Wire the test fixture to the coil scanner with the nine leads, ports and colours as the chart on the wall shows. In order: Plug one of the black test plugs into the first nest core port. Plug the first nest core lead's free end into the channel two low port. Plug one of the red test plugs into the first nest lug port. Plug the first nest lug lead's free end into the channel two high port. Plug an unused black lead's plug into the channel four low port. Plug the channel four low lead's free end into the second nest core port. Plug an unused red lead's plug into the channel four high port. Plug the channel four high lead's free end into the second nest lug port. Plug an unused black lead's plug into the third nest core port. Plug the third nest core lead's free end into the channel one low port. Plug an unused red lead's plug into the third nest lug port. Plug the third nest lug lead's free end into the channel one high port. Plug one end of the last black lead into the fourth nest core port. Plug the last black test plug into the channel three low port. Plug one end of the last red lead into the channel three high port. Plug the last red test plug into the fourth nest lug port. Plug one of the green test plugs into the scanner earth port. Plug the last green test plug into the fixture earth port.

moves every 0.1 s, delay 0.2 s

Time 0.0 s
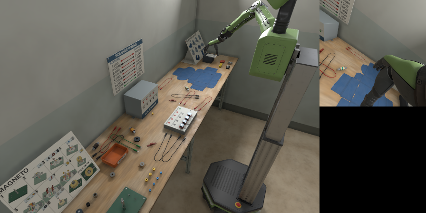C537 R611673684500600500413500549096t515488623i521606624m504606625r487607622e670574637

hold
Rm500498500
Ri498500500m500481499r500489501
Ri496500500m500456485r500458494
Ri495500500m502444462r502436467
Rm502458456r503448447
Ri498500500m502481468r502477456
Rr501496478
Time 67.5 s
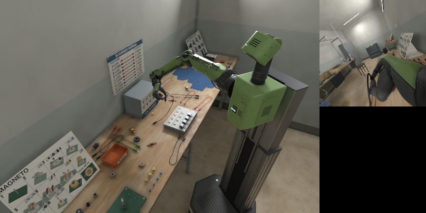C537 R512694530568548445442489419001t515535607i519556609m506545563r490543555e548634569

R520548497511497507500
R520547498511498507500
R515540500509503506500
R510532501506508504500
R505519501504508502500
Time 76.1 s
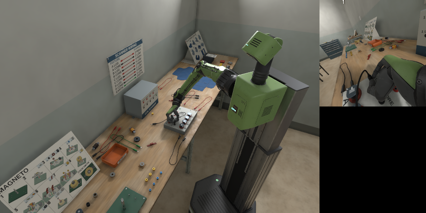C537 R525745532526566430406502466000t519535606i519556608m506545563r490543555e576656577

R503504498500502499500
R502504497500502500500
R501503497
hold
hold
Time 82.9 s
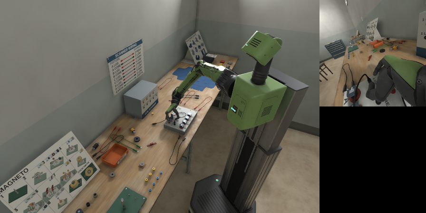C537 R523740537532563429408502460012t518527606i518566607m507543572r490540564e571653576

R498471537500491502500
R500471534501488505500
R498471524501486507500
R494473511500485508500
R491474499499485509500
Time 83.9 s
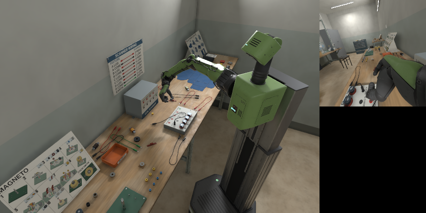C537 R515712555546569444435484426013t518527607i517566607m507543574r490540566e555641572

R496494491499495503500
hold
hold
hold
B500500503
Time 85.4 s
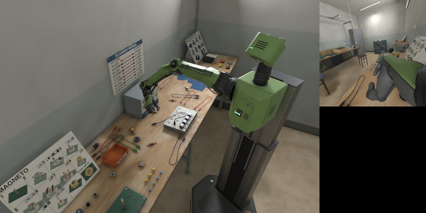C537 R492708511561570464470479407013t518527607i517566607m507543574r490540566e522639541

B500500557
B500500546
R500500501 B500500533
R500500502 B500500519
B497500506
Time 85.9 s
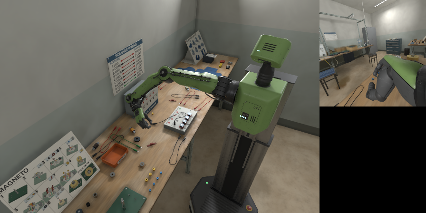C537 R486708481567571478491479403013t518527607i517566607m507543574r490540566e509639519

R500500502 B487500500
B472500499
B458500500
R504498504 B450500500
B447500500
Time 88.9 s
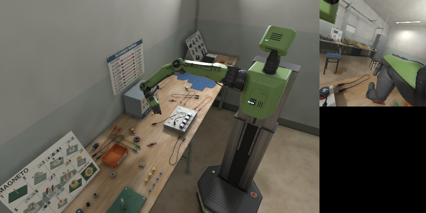C537 R499712519534588466521458412013t518527607i517566607m507543574r490540566e532640554

R493506506495495516500
R492507507495495516500
R492508508495496517500
R492509509495497517500
R492511512496497517500
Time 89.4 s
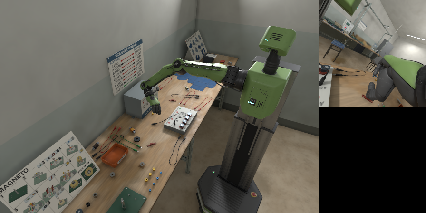C537 R494716522510590458543458420013t518527607i517566607m507543574r490540566e533642556

R492513514498498518500
R492515517499499518500
R493517520500500518500
R494521524501502518500
R496524526501504517500
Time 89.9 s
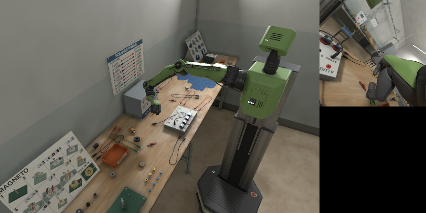C537 R489723530482586453558470424013t518527607i517566607m507543574r490540566e537647560

R498526524500506516500
R500527520499508515500
R501527512498509512500
R502525506497509509500
R502521501497508506500
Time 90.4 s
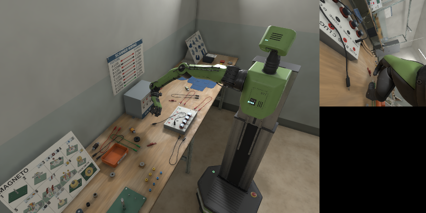C537 R486736542453576455556487418013t518527607i517566607m507543574r490540566e546657566

R502516499497506504500
R501508498
R501503499500501501500
hold
hold
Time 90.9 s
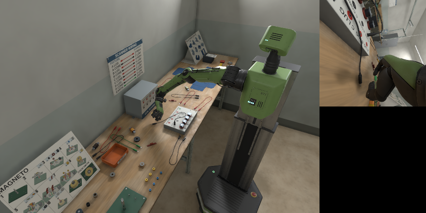C537 R486744543442569458548488413013t518527607i517566607m507543574r490540566e551664567

R500499500
R500495500e500496500
R500488500e500489500
R501481499e500482500
R501475499e499478500
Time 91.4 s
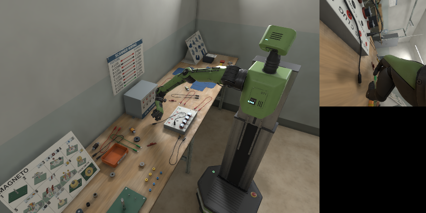C537 R486742543441569458548488413013t518527607i517566607m507543574r490540566e551662567

R501471500e498476499
R501473500e499476500
R501475499e499477500
R501476499e500478500
R501476499e500478500
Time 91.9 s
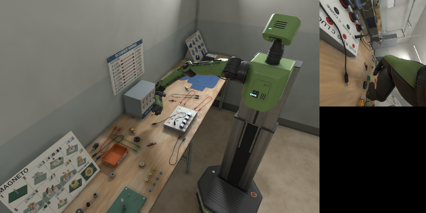C537 R486728543442569457549487414013t518527607i517566607m507543574r490540566e550649566

R502476499e500479500
R502480499e501480500
R501487500e502485501
R501495500
hold
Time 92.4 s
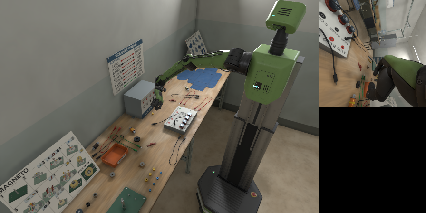C537 R486718543441569458548488413013t518527607i517566607m507543574r490540566e551638567

hold
hold
hold
R499507499501504500500
R498516499502508500500
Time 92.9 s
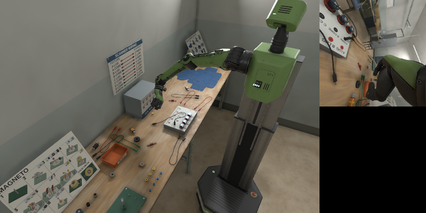C537 R486718543441569458548488413013t518527607i517566607m507543574r490540566e551638567

R497524498502512500500
R496528498503515499500
R498530498504516498500
R499531498504516498500
R500531497504516498500
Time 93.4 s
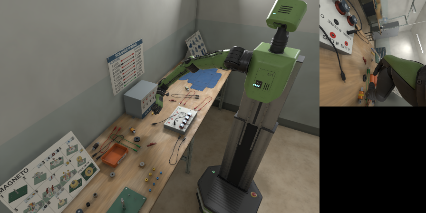C537 R485731542435572476527492404013t518527607i517566607m507543574r490540566e555645566

R501529496504516498500
R502527495504515497500
R504525496503513497500
R504523497502510500500
R502522498502507503500
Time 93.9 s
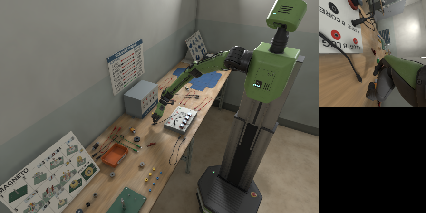C537 R486747541435576500498498400013t518527607i517566607m507543574r490540566e561654564

R501517499501504504500
R501512499501502503500
hold
hold
hold
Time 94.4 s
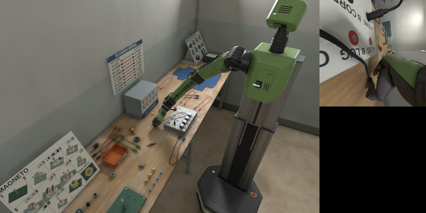C537 R486755541431572506491500400013t518527607i517566607m507543574r490540566e565662559

R500500500
hold
R500502500500500501500
R500505499500500502500
R501505499500500502500
R500505500500500502500
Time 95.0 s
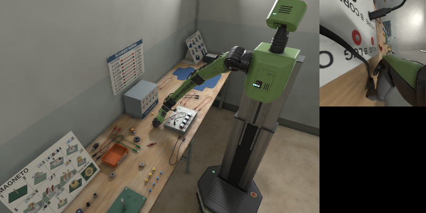C537 R486756541430571506491500400013t518527607i517566607m507543574r490540566e565663557

R500505500500501502500
R500500500500500500500
Ri500501501
hold
hold
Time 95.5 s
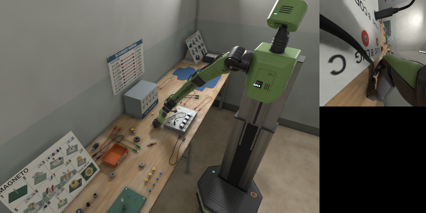C537 R486756541429570506491500400013t517527606i517566608m507543574r490540566e565665556

hold
hold
Rt501501500i500499500
Rt500505500i500495500
hold
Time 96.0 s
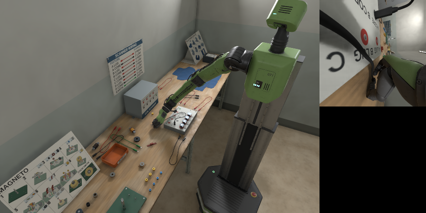C537 R486756541429570506491500400013t517527606i517567608m507543574r490540566e565665556

Ri501495500
Ri501495500
Ri501495500
Rt500502500i500495500
Rt500503500i500495500
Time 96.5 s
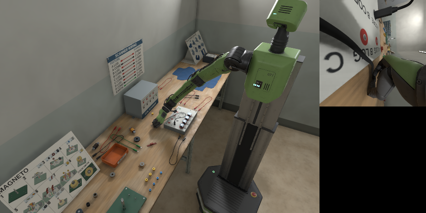C537 R486756541429570506491499400004t517532606i518560608m507543574r490540566e565665556

Rt501504500i501495500
Rt501505497i501494496m500500499r500500499
Rt502512493i503488492m500500497r500500497
Rt502517489i504483487
Rt502514492i502485490m500500497r500500497
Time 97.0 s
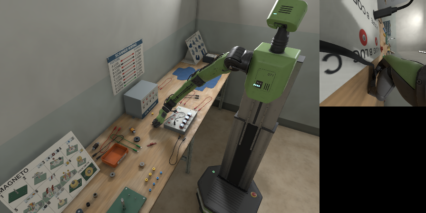C537 R486756541429570506491499400000t518535605i520557608m507543573r490540564e565665556

Rt502513493i500488493m500500497r500500497
Rt501510495i501491495m500500497
Rt501509496i502492497m500500497r500501497
Rt501510494i502491495m500500497r500501497
R500500500t501509495m500500497
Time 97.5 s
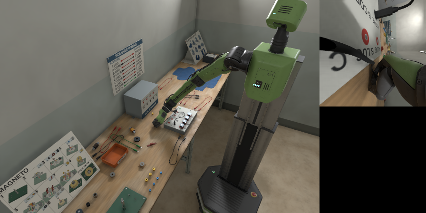C537 R486756541429570506491500400000t518540604i520551605m507544566r490540560e565665556

Rt501511494i502490495m500501498r500501498
Rm500501498r500501498
hold
Rt502514492i503488492r500501499
hold
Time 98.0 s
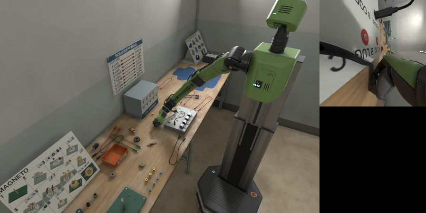C537 R486756541429570506491500400000t518540605i520550606m507545563r490542556e565665556

Rt502515491i503487491
Rt501510495i502493495m500500502r500500502
R500500500t500499499i499505499m500497504r500499505
Rt500490501i498515501m499499509r500497509
Rt500487502i498516502m500499506
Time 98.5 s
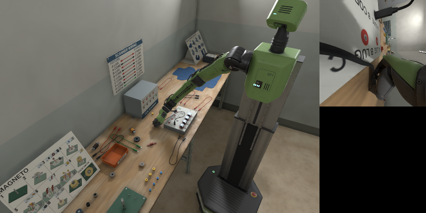C537 R486756541429570506491500400000t518540605i519551606m507544564r490542558e565665556

Rt499490501i498512502m500500506r500499505
Rt500492502i499507501m500501505
Rt500495501i500502500
R500499500t500498501
R500493501500499498500t500499500i500498499
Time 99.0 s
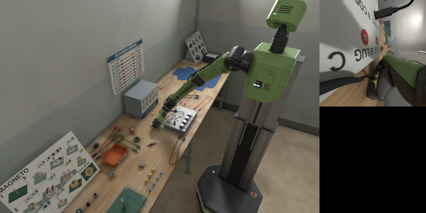C537 R486756541429570506491500400014t517527606i517568608m506543574r490540566e565665556

R500487501500497497500
R500490500t500501500i500499500
Rt500501500
hold
hold
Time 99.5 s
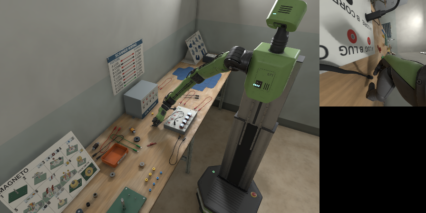C537 R486753541431572504494500400014t517527607i517567608m506544575r490540566e564661560

R492490498499498501500
R484478496498495502500
R477468493498492503500
R474463491498491504500
R474458489498489503500
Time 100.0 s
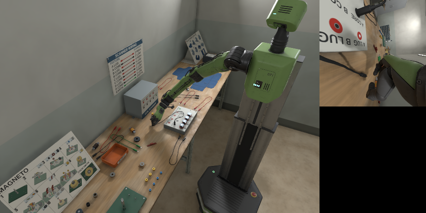C537 R480744539429570498500498400013t517527607i517567608m506544575r490540566e560656561

R477455489499487502500
R482453489499486500500
R487452489499484498500
R494456489501484495500
R500462490502484492500
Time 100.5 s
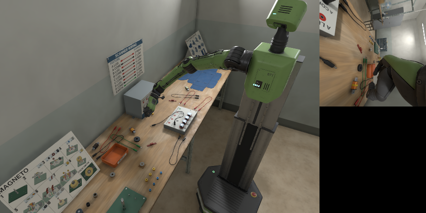C537 R469720533431569479525495403013t517527607i517567608m506544575r490540566e548639563

R505468491503485490500
R509474492504486489500
R512479492505488488500
R513482491505489487500
R513486492505490488500
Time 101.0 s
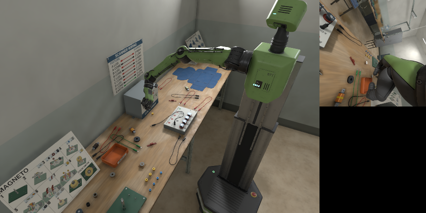C537 R472704527452582468549495413013t517527607i517567608m506544575r490540566e537621559

R512489493504492490500
R510492495503494492500
R508494496503495494500
hold
hold
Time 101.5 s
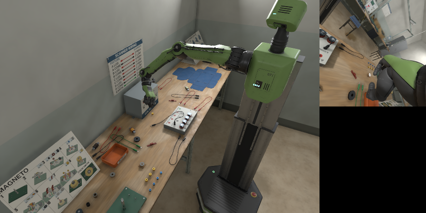C537 R479699524472591469560491420013t517527607i517567608m506544575r490540566e531613554

R501500500500500499500
hold
R500499500500500500500
R500500500
R500504500e500504500
R500510500e500510500
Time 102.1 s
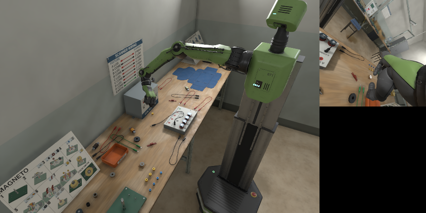C537 R479699524473591470560491421013t517527607i517567608m506544575r490540566e531612553

R500516500e500517500
R500522500e500520500
R500527500e501523501
R499527500e501523501
R499524500e500522500
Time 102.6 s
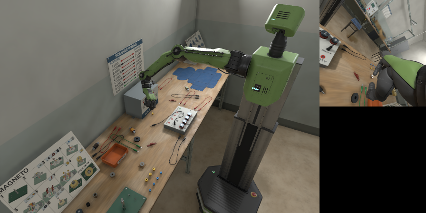C537 R479707524473591470560492420013t517527607i517567608m506544575r490540566e531622553

R499523499e500522500
R499523499e500522500
R499522500e500522500
R499522500e500522500
R499523500e500522500
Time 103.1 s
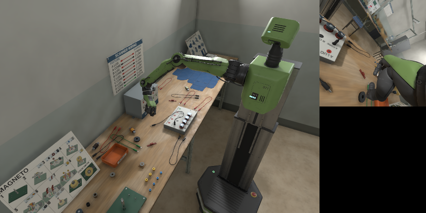C537 R480720524472591470560492420013t517527607i517567608m506544575r490540566e531634553

R499522500e500522500
R499517500e499521499
R499510500e499513499
hold
hold
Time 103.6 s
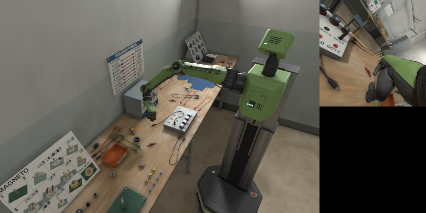C537 R479731524473591470560491420013t517527607i517567608m506544575r490540566e531645553

R506495495498496499500
R511492491495492498500
R515490491493489498500
R518489496492488498500
R517493511491490501500
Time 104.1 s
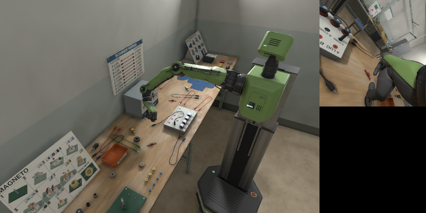C537 R482729521477590463566486426013t517527607i517567608m506544575r490540566e530645553

R514501527492494505500
R506512535495501509500
R497520535498508511500
R495524526499512511500
R496525517497513510500
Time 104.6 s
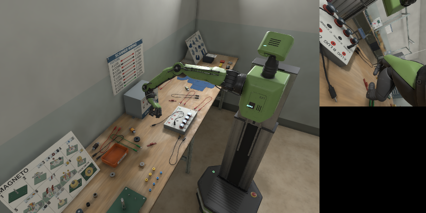C537 R488730532474583450574484434013t517527607i517567608m506544575r490540566e536651559

R498524509496512509500
R500522504495510507500
R502518500495508505500
R502514499497506504500
R501507499499503502500
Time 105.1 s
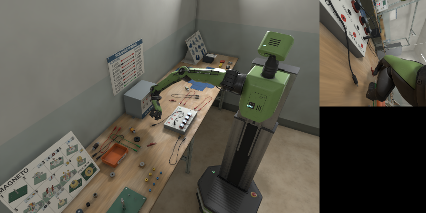C537 R486742539451573453560489421013t517527607i517567608m506544575r490540566e545663565

R500502499
hold
hold
R500505500504502498500
R500511499508503498500
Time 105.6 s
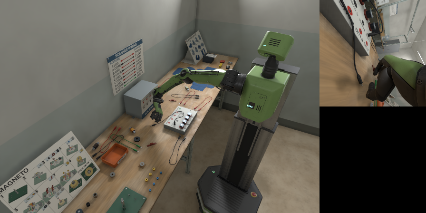C537 R486745538447571453557489419013t517527607i517567608m506544575r490540566e547665566

R501516498507504500500
R501519499505506503500
R501517500502505505500
R501511500500504505500
R500505500
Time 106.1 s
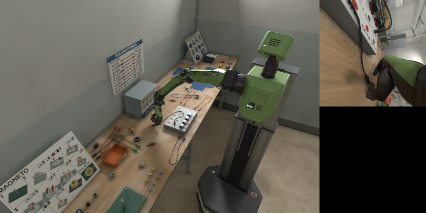C537 R486753539442573465551498414013t517527607i517567608m506544575r490540566e548666567

hold
hold
R500501500
R500502500499500501500
R499503500499501502500
R499504500500501503500
